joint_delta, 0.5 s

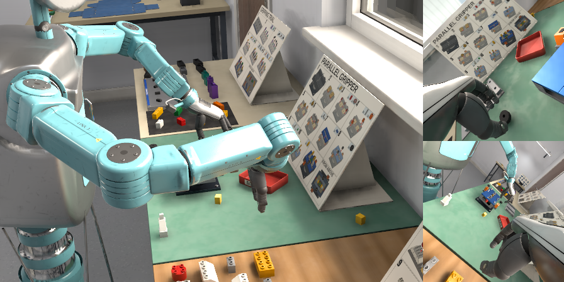R joints 83 58 -70 78 115 -81 -73, 524 -319 133, 0 0 -100, 2 100 0, 18, tips 15 24 124, 15 70 126, 6 43 74. L joints 84 54 -98 123 29 -63 77, 500 193 45, 5 0 -100, -99 14 -5, 38, tips 15 -20 124, 24 -73 125, 6 -73 125. Torso joints 232. Base. Camera 305 -1354 773, 11 90 -42, 99 -15 -6

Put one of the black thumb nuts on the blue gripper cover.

R500500500500500500500499t500500500i500500500m500500500 L498501499497498507496501t500500500i500500500m500500500 B500500500
